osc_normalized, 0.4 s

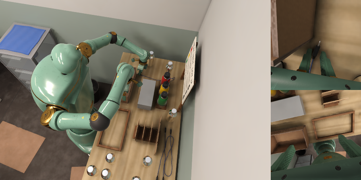R 411 30 373, 0 0 -100, 0 -100 0, 110. L 445 426 25, -11 -17 -98, 15 97 -18, 22. Base. Camera 547 -517 1355, -7 50 -87, 98 18 2

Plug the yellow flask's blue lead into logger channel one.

[0.000, 0.000, 0.000, 0.000, 0.000, 0.000, -1.00, 0.000, -0.005, -0.045, 0.000, 0.000, 0.000, 0.59, 0.000, 0.000, 0.000]
